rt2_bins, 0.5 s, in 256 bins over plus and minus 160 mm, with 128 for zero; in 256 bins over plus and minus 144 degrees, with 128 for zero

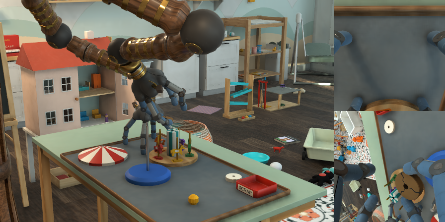R 531 -54 255, 63 2 -78, -54 72 -42, 78, tips 0 -49 178, 49 -1 179, -2 49 179, -47 0 178. L 589 292 25, 0 1 -100, 58 82 1, 180, tips 0 100 179, 100 0 179, 0 -100 179, -100 1 178. Camera -140 -1477 679, 40 88 -26, 91 -42 -1

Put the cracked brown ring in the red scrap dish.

0 195 61 102 129 137 118 157 128 128 128 128 128 128 128 128 128 128 128 128 128 128 128 128 128 128 20 128 128 128 128 128 128 128 128 128 128 127 128
